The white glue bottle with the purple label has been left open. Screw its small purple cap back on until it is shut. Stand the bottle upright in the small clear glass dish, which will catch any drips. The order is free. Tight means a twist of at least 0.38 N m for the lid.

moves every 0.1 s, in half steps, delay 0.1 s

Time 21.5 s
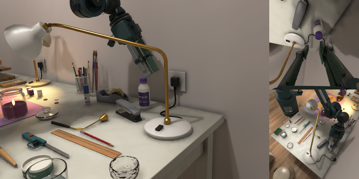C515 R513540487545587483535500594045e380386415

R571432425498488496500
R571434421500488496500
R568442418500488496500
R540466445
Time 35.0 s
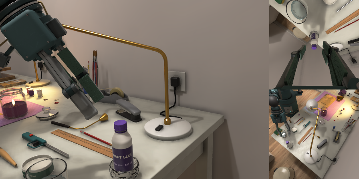C515 R473539378550587508485500599072e341356358

done
